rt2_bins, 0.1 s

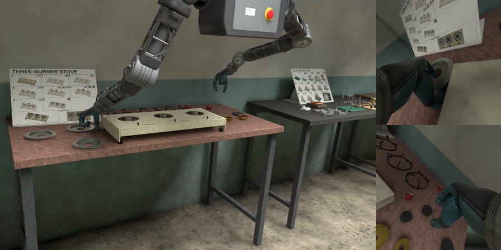R 479 -402 174, 0 0 -100, 99 17 0, 45, tips 15 17 124, 24 76 126, 6 77 126, -10 40 66. L 553 390 8, 11 6 -99, -85 -51 -12, 26, tips 16 -18 107, 16 -75 107, 6 -43 74, -10 -40 66. Base. Camera -907 965 490, 74 -61 -27, -62 -78 6

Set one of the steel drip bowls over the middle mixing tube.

0 128 128 128 128 128 128 137 128 128 128 128 128 128 128 128 128 128 128 128 128 129 127 128 128 128 186 128 128 128 128 128 128 128 128 128 128 128 128 128 128 128
